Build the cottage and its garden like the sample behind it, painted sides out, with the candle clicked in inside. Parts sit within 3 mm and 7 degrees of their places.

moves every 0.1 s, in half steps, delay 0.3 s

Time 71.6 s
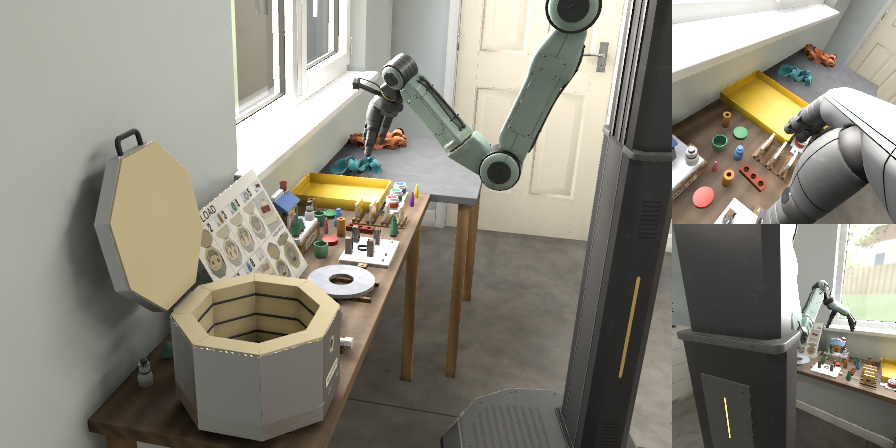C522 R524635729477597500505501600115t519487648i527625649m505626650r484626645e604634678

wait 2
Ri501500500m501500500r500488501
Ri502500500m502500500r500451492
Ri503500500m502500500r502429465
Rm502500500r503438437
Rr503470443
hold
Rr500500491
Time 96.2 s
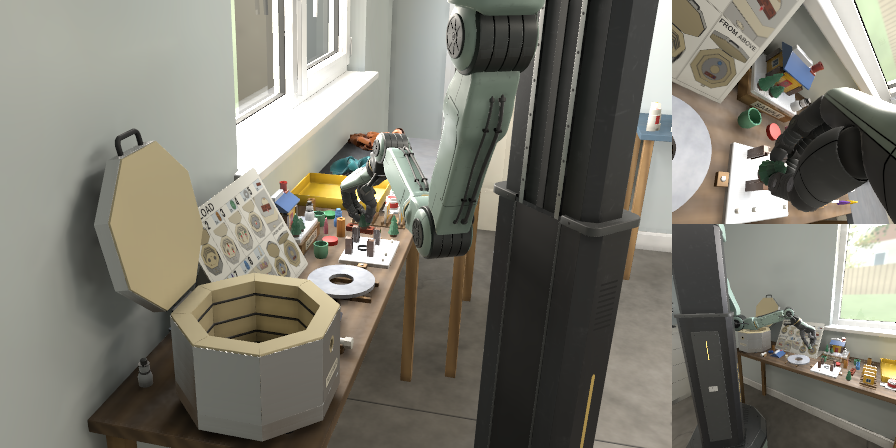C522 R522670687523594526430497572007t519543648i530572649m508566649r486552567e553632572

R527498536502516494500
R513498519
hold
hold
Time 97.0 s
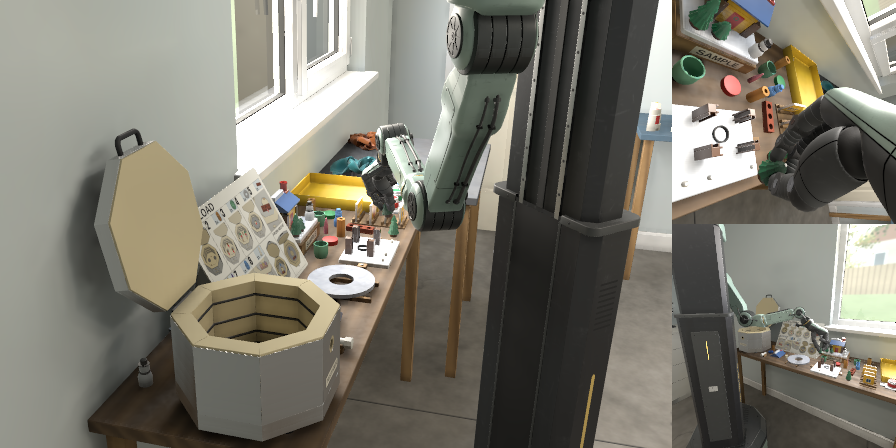C522 R536669705534592519451500587007t519543648i530572649m508566649r486552567e552625586

R500538500e500536500
R500548500e500542500
R500550500e500542500
R500542500e500540500
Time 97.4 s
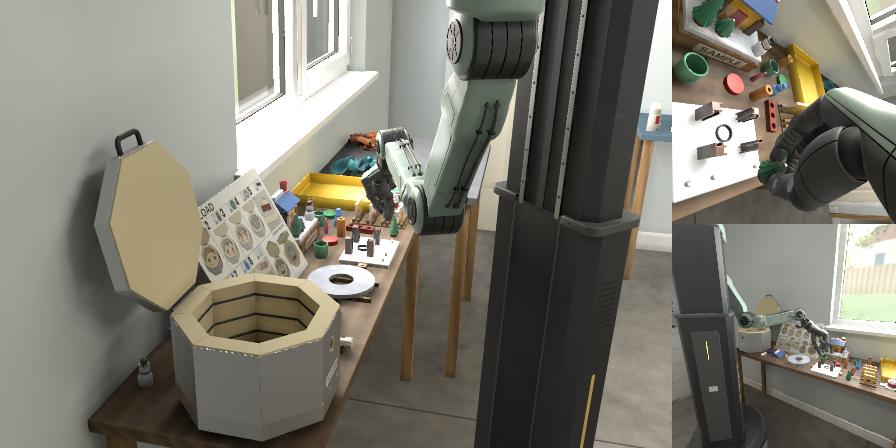C522 R536673705534592519451500587007t519543648i530572649m508566649r486552567e552627586

R500540500e500540500
R500540500e500540500
R500538500e500540500
R500536500e500540500
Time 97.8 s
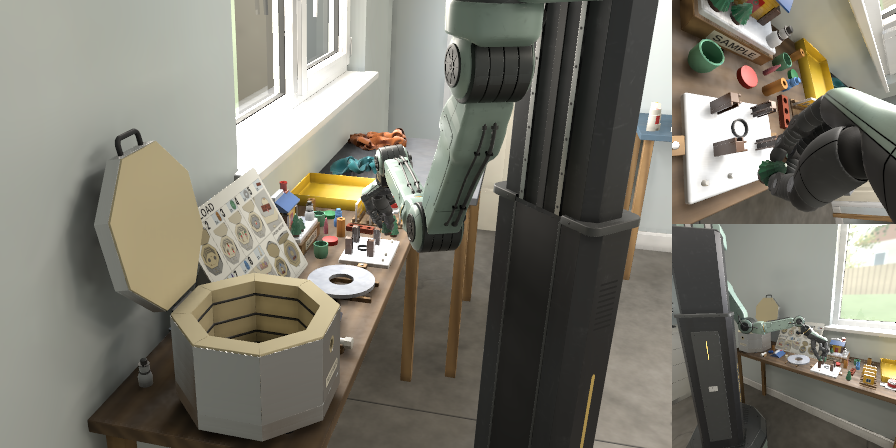C522 R536683705534592519451500587007t519543648i530572649m508566649r486552567e552636586

R500534500e500540500
R501524498e499538502
hold
hold
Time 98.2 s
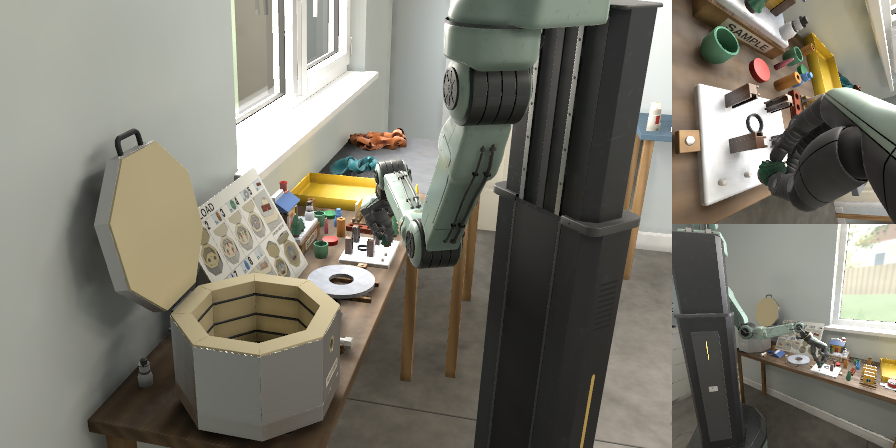C522 R536692705534592519451500587007t519543648i530572649m508566649r486552567e552645586

hold
R498502499
hold
R500502500499500502500
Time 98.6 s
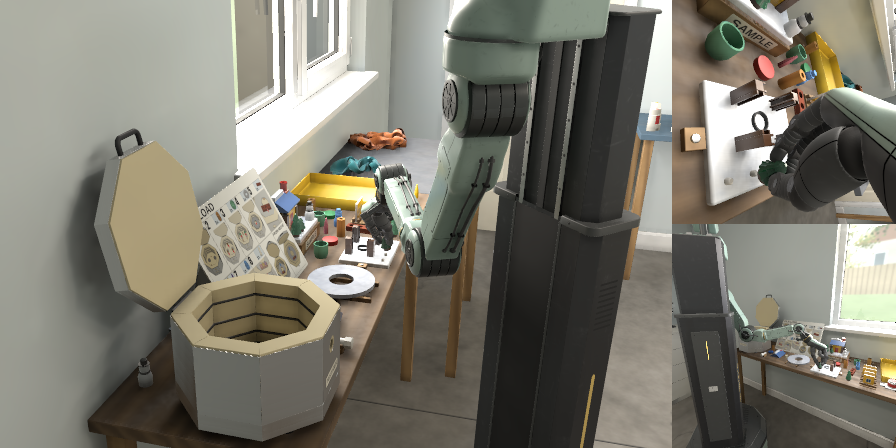C522 R537694705534592519451500587007t519543648i530572649m508566649r486552567e552650586

R502502501498500506500
R504500501498500511500
R507502501497500519500
R507504501496500523500
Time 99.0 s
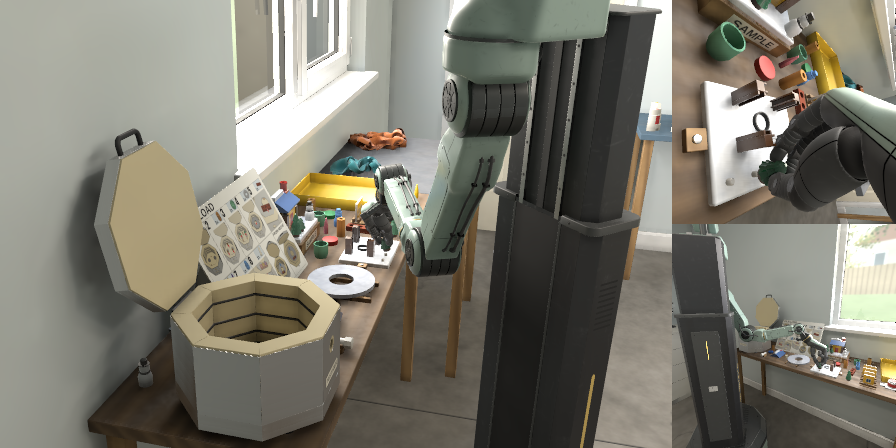C522 R536694705533592519451500587007t519543648i530572649m508566649r486552567e552650586

R509504502495500525500
R509504502493500523500
R504502501496500517500
R503502500498500511500
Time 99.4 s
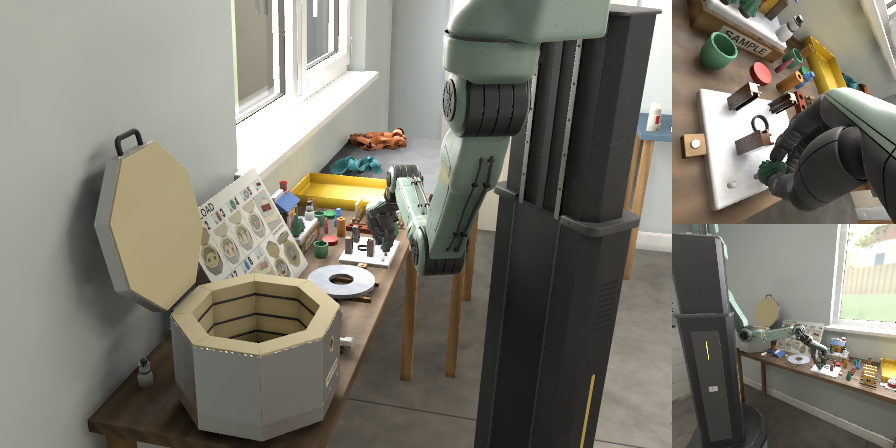C522 R537695705520597516451495587007t519543648i530572649m508566649r486552567e554650587

hold
hold
hold
R503504500
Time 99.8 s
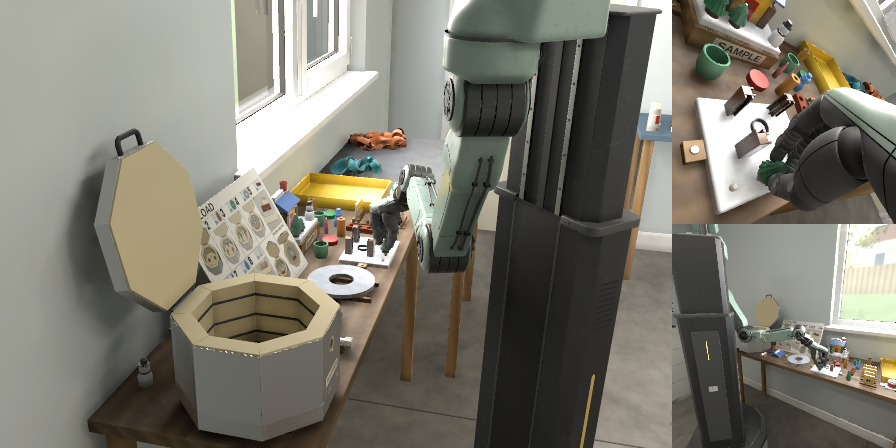C522 R537696705508599513452492587007t519543648i530572649m508566649r486552567e557649588

R503510500
R503514500
R500514500
R500510500
hold
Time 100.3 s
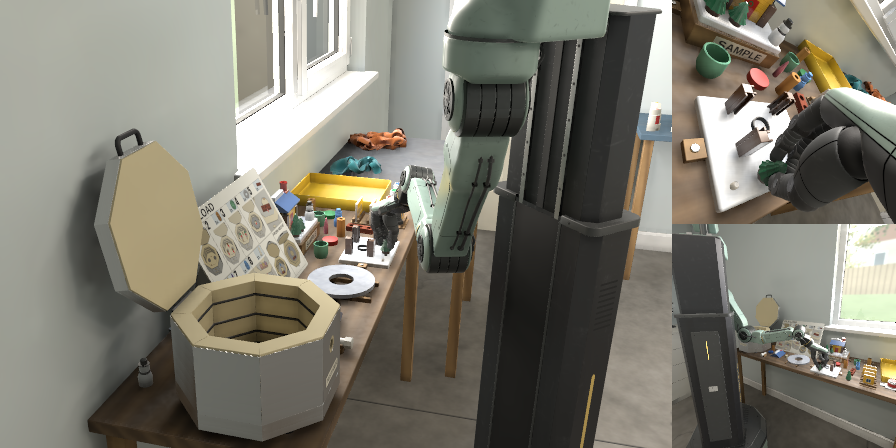C522 R538697705508599513452492587007t519543648i530572649m508566649r486552567e558649588

hold
Rt501505499i499495499
Rt500502500i500498500m500499500
Rt500499500i500501500m500501500
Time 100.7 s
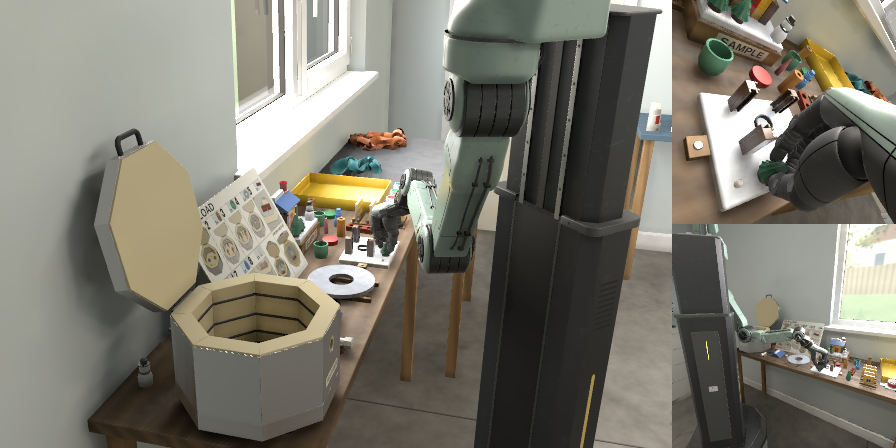C522 R538698705508599513452492587007t518543648i530572649m508566649r486552567e558649588

hold
Rt500499500i500502500m500502500
Rm500502500
Rt500497500i500503500m500504500
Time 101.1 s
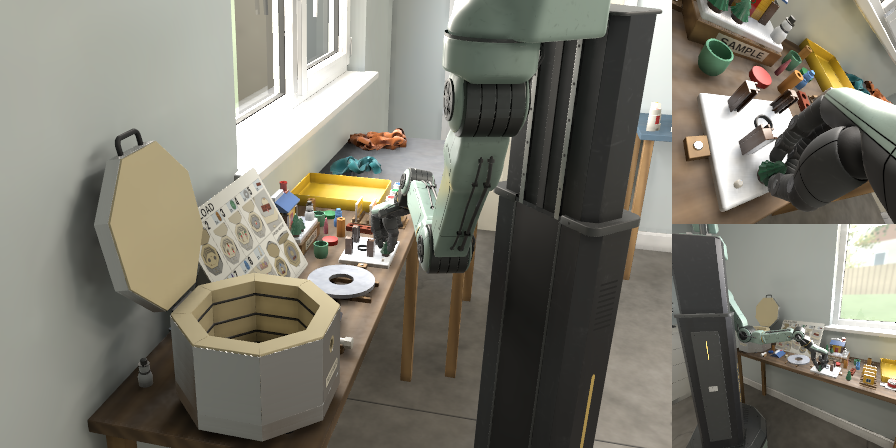C522 R538698705508599513452492587008t518542648i531572650m508566650r486552567e558649588

Rt501493500i500508500m500509500r500498504
R500502500t501489500i500512500m500512500r500497507
Rt501492500i500508500r500497509
Ri500502500r500498508
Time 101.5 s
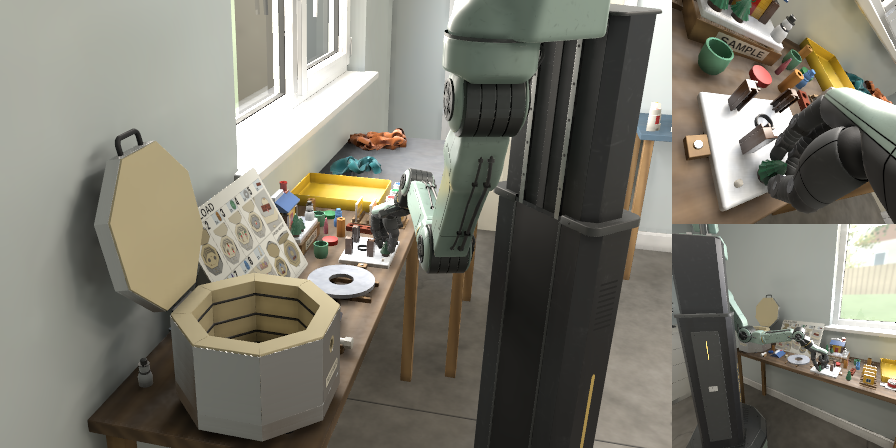C522 R538699705508599513452492587012t518540648i531575650m508569649r486552567e558649588

Ri500498500
R500496500i500497500m500501500r500500503
R500480500r500500502
R498460499t500501500
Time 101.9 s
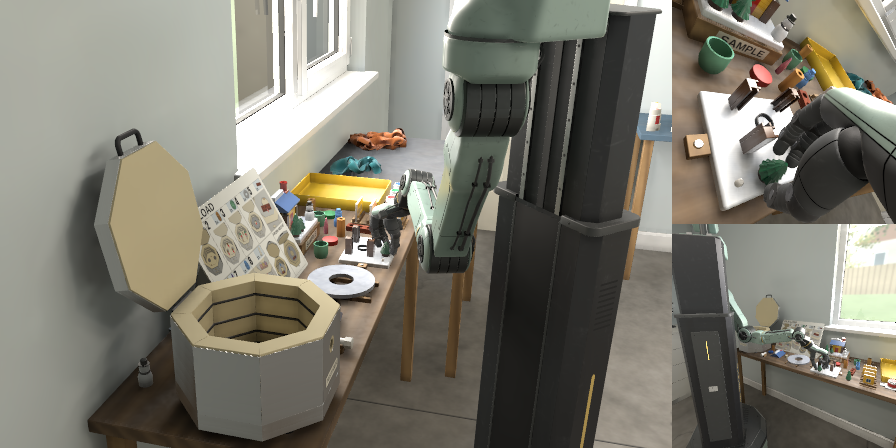C522 R538699705508599513452492587033t519531648i531585650m508580649r486549576e558649588

R495446490500498500500
R489442480501494498500
R472460452500484497500
R456480425498476496500
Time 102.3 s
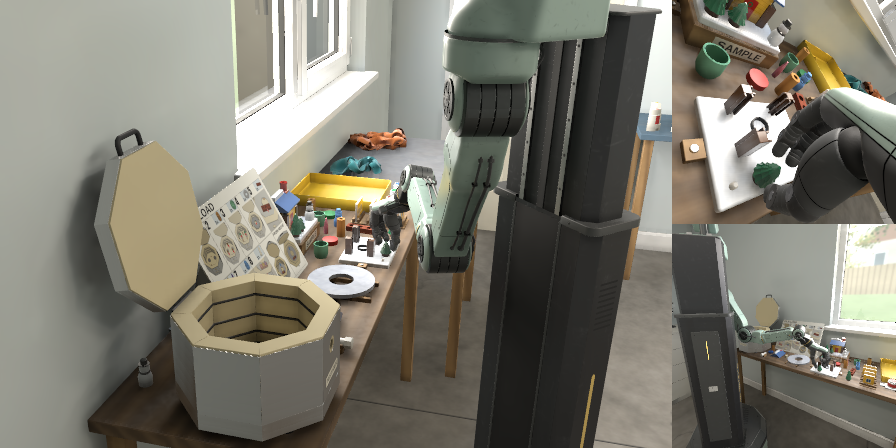C522 R538695705508599513452492587032t519531648i531582650m508581649r486548579e558649588

R448492413498470496500
R448498410498466496500
R448504410498466496500
R448506413498466496500
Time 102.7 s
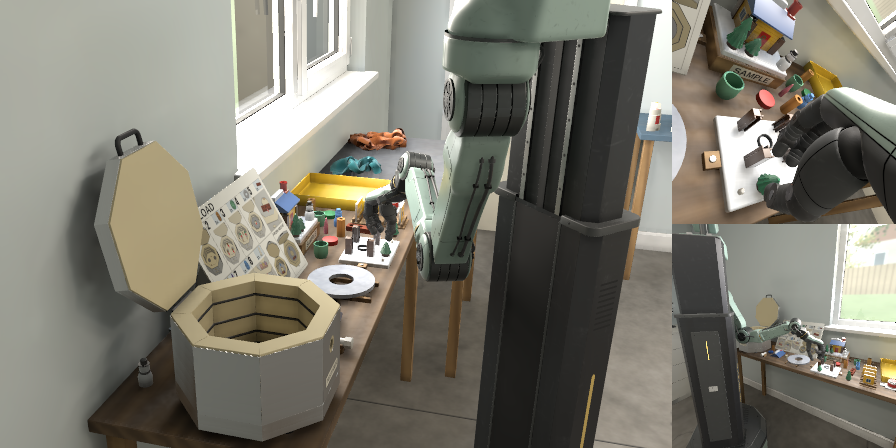C522 R532686695509599515443493582031t519531648i531582650m508581649r486548580e557652582

R449508415498464496500
R449508415498464496500
R449510415500464497500
R448512413500466497500
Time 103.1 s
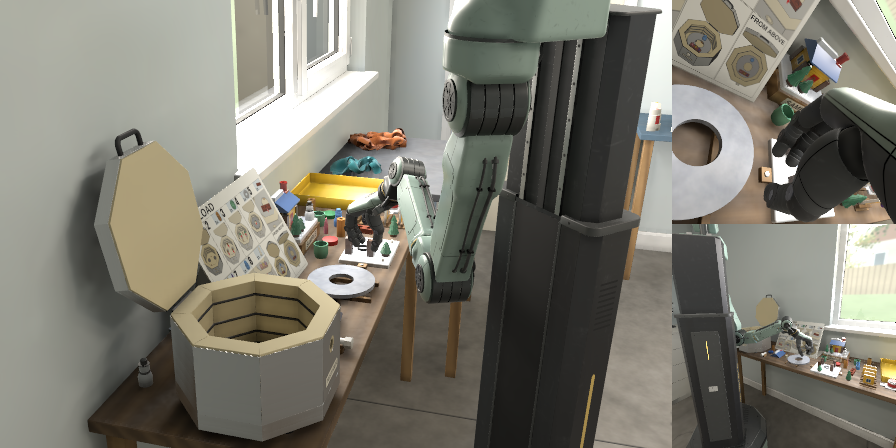C522 R521686676508598517424495565031t519531648i531582650m508581649r486548580e556657570

R448514413500466497500
R448516413500466497500
R451520419500470497500
R457524427500476497500
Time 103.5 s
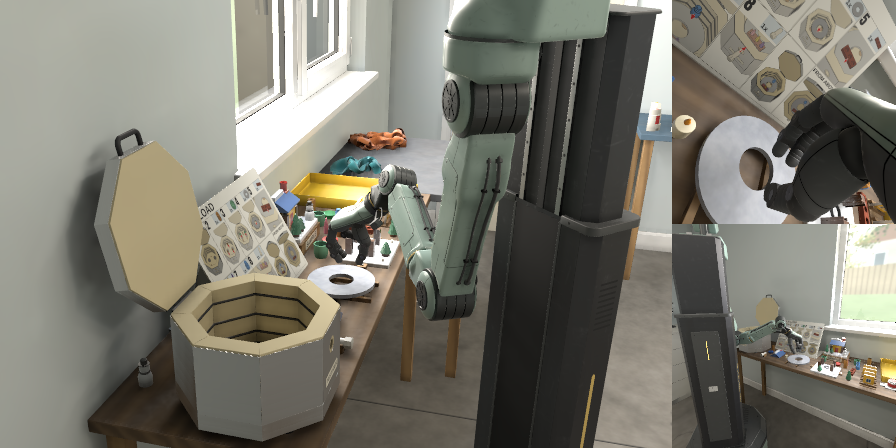C522 R510687657507598520410497543031t519531648i531582650m508581649r486548580e555660559

R471526448498484499500
R484524473500490500500
R495516490
R500506497
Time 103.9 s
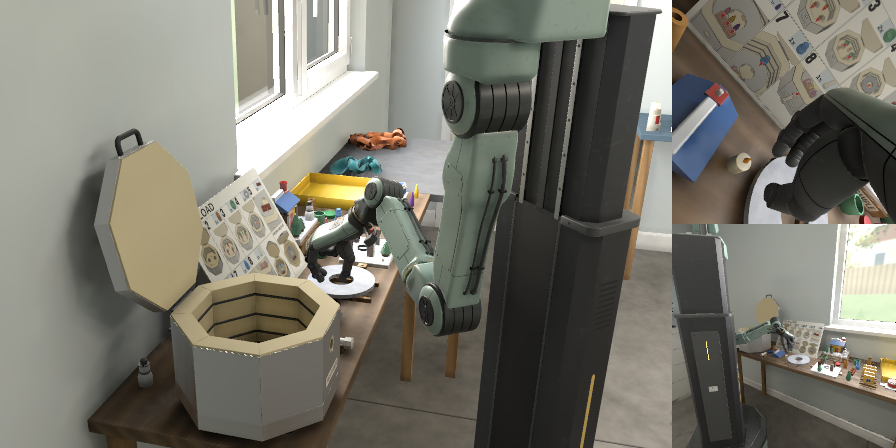C522 R499691640505597522402500522031t519531648i531582650m508581649r486548580e556662549

R500500500
hold
R500502500
R500518500t501501500
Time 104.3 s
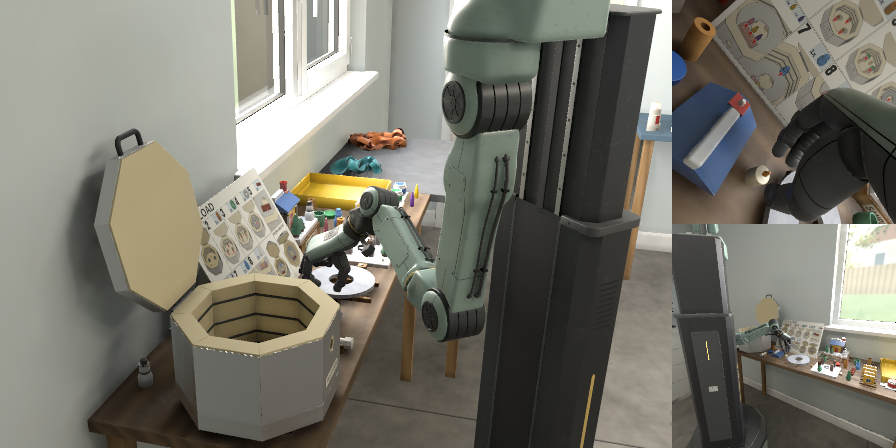C522 R497695636504597523401500517031t519531648i531582650m508581649r486548580e557663546

R500534500t501505499i500498500m500498499r500500498
R500538500t500499500i500501500m500501500r501500500
R501534498t500502500i500499500m500499500r500500499
R501522498t500505500i500498500m500497500r500501498
Rt501509498i500496499m500495499r500500496
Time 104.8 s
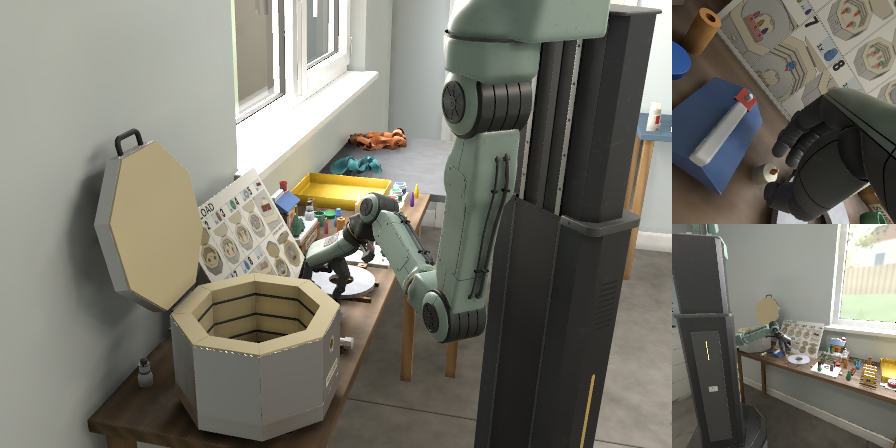C522 R497700636504597522401500517028t520534648i531581650m508580649r486548579e557663546

Rt500497501i500500501m500501501r500500501
hold
Ri500502501
Rt499500500i500498500m500498500
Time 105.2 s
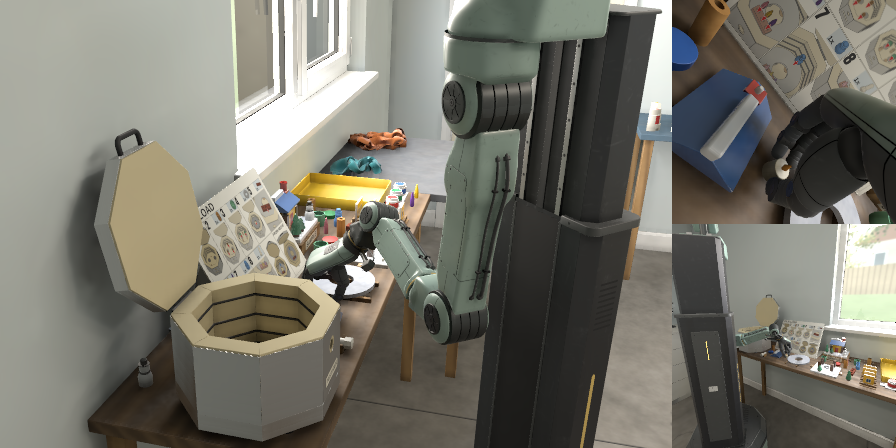C522 R497704636504597523401500517020t520539647i531579649m508577649r487549576e558663544

Rt500506500i500494500m500495500r500500501
Ri500494500m500494500
Rt500505500i500494500m500495500
Rt500505500i500493500m500494500
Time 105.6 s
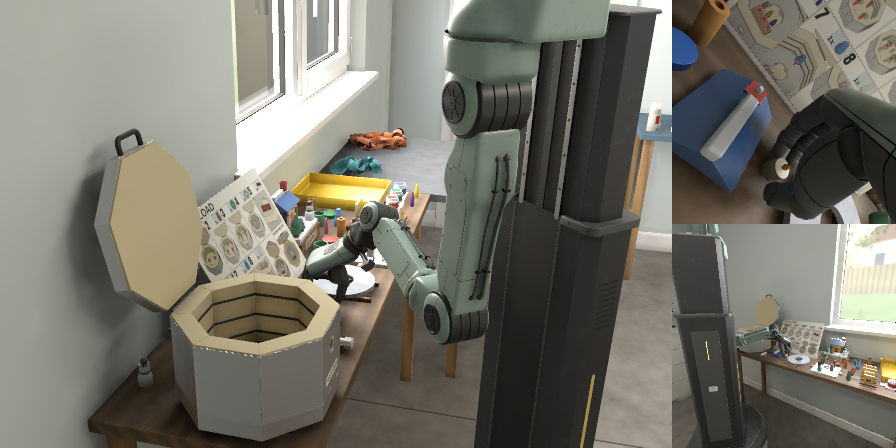C522 R497704636504597523401500517028t519533649i531580650m508579650r487548579e558663544

Rt500500499i500498500m500494500
Ri500499499m500498500
Rt501507498i499495498m500498498r500500499
Rt501513497i499493498m500498498r500500496
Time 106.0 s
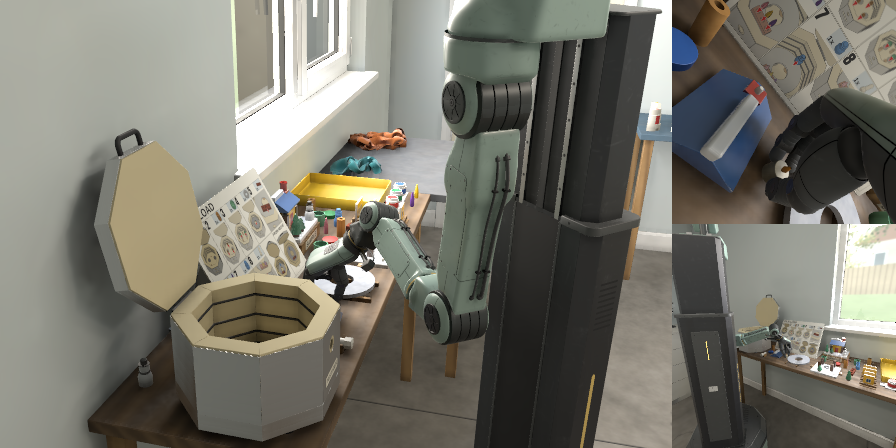C522 R497704636504597523401500517017t519537649i531574651m508573650r487548580e558663544

Rm500497498
R500496500r500500496
R500478500r500500497
R500458503m500496498r500500497
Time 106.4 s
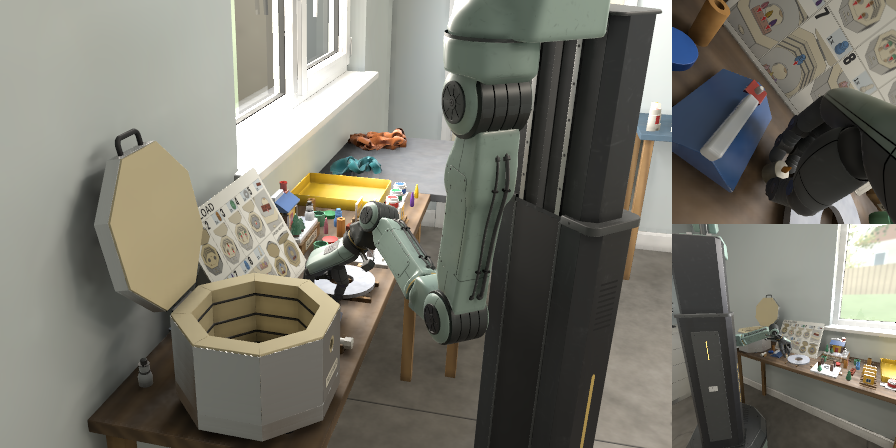C522 R497704636504597523401500517016t519538648i531573650m508572650r487548578e558663544

R504444517r500500497
R510438535498504499500r500501497
R518448562498508499500t502512497i499493498m500495498r500501497
R525462585500510500500r500501497
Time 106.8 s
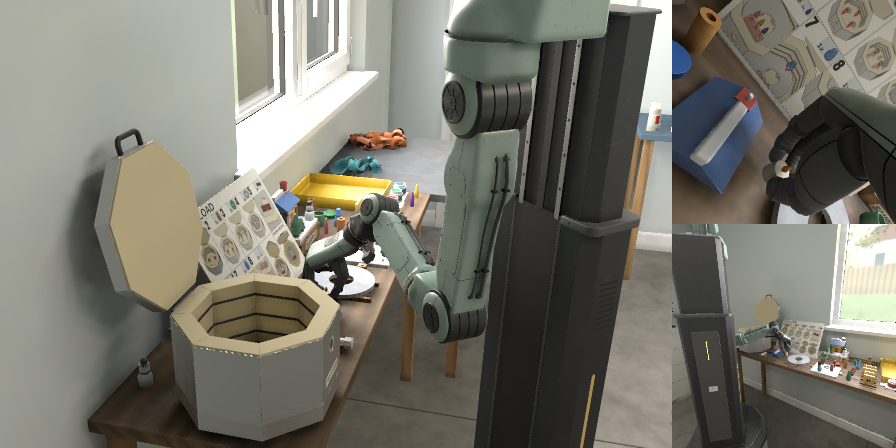C522 R497697636504597523401500517016t519538649i531573651m508572650r487548574e557663545

R530474597500510500500r500501497
R532480598500510500500t502513497i498492498
R530486597500512500500t502514496m499494498r500501498
R529488598501512498500i498492497r500502499
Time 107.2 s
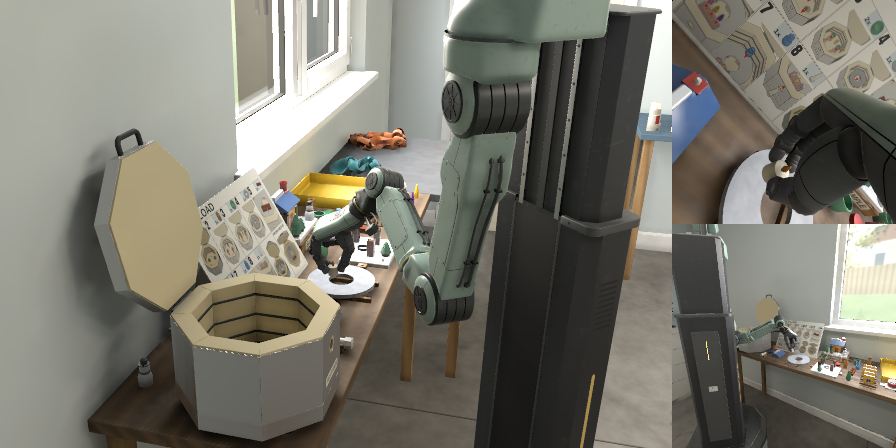C522 R502687651505597522403500523015t519538649i531573650m509572650r487550570e554661558

R530490600503512500500
R532492598503512500500
R530496597503512500500
R530498600503512500500
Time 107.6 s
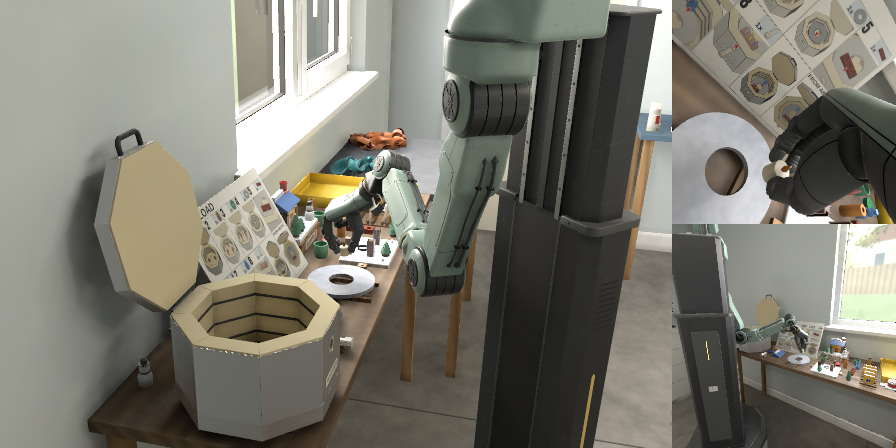C522 R509684673507598521405501531015t519539649i531573651m508572650r487551567e552655575

R530502600502512501500
R530506597501510498500
R525514587501508498500
R523522578503508500500
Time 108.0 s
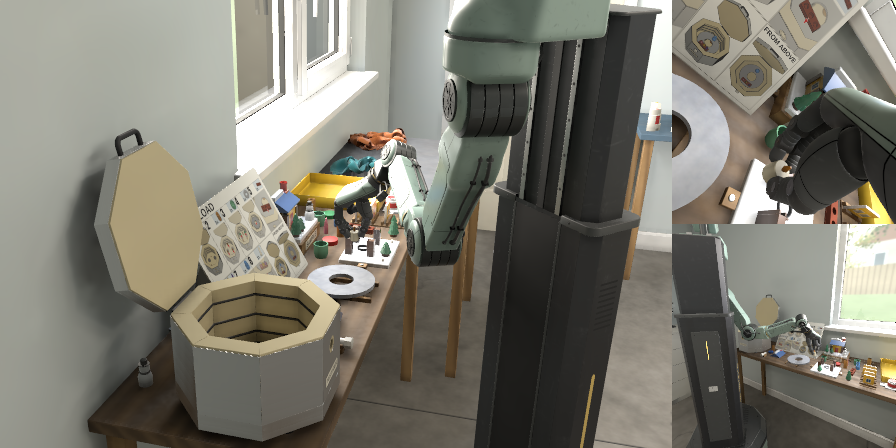C522 R516684695509597520408500540015t519539649i531573650m508572650r487552568e553647591

R515534553504506501500
R508546525503504500500
R502548507
R499540502
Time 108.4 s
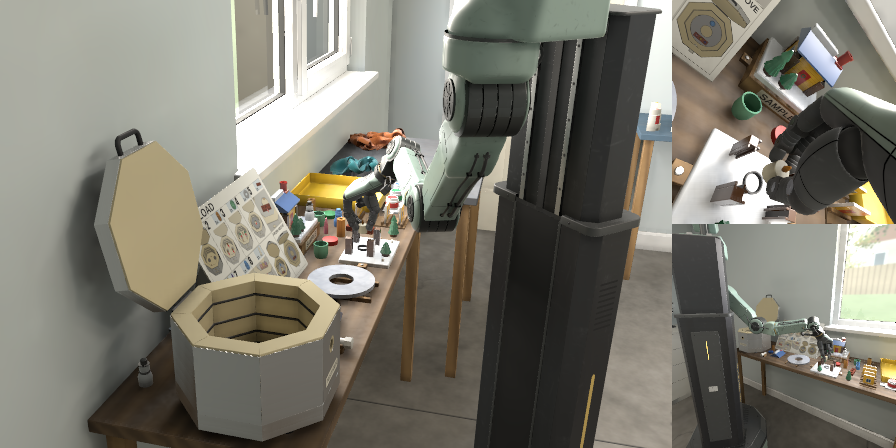C522 R521687714511598519411501545015t519539649i531573650m508572650r487552568e554634607

R498526499
hold
hold
hold
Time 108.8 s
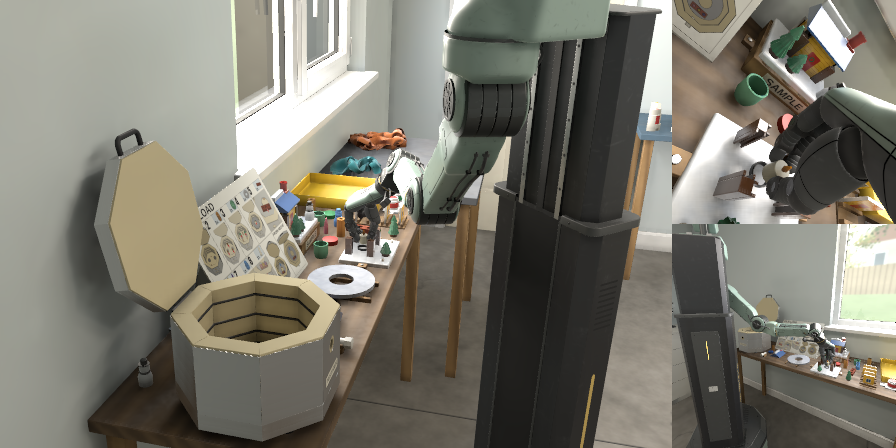C522 R522697716511597520411501547015t519539649i531573650m508572650r487552568e554631610

R500504497499500504500t503516495i498490497m500493497
R500508497499500507500t504524492i498486495m500490495r500499500
R501512498499500504500t504525491m500489495
R500514497t504525491i498485495m499489495
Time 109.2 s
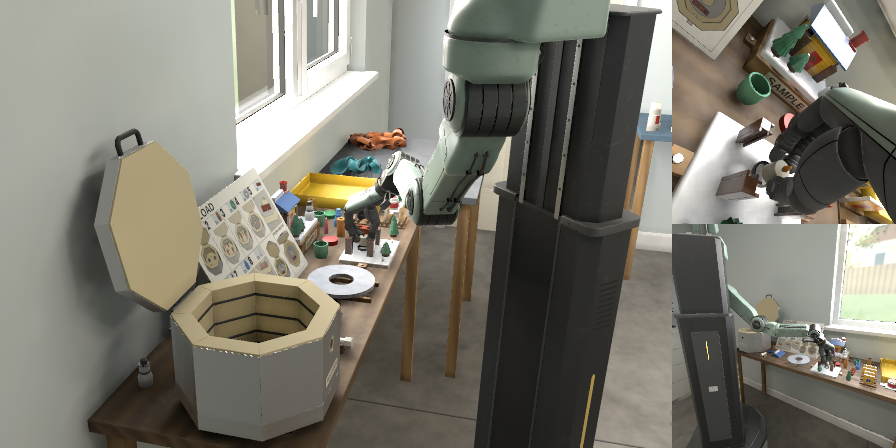C522 R522697716511597520411500546015t519539649i531573650m508572650r487552568e554631610

R500514497499500502500
R500518497
R501522498
R500528497
